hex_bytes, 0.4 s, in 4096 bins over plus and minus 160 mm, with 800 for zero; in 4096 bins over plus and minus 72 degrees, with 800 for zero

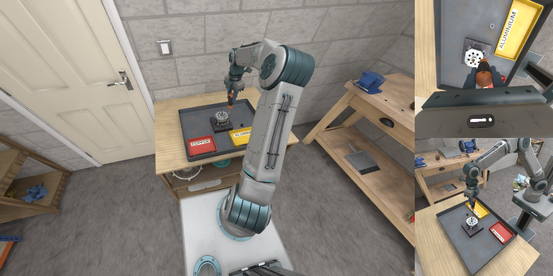R 140 495 671, 0 100 0, 58 0 -82, 31. Base. Camera 755, 0 79 61, 100 0 0

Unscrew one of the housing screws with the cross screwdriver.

7FF80375D7FF7FD76CFFB800800800
